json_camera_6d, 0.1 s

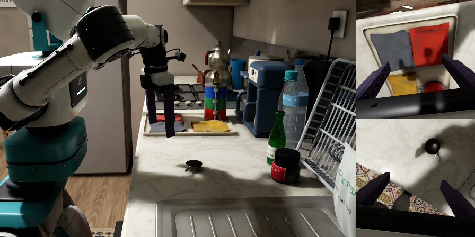R -51 21 968, 6 94 35, 45 29 -85, 118. L -78 -101 1400, 23 93 29, -6 -29 96, 120. Base. Camera 446, 0 -96 -29
{"right": {"position": [-0.051, 0.021, 0.968], "rotation": [0.892, -0.204, 0.404, 0.449, 0.286, -0.846], "gripper": 0.118}, "left": {"position": [-0.078, -0.101, 1.400], "rotation": [-0.971, 0.239, 0.014, -0.057, -0.288, 0.956], "gripper": 0.120}, "base": [0.000, 0.000, 0.000]}

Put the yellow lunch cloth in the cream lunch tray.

{"right": {"position": [-0.050, 0.022, 0.969], "rotation": [0.892, -0.196, 0.407, 0.449, 0.284, -0.847], "gripper": 0.121}, "left": {"position": [-0.077, -0.101, 1.401], "rotation": [-0.971, 0.238, 0.014, -0.057, -0.290, 0.955], "gripper": 0.120}, "base": [0.000, 0.000, 0.000]}
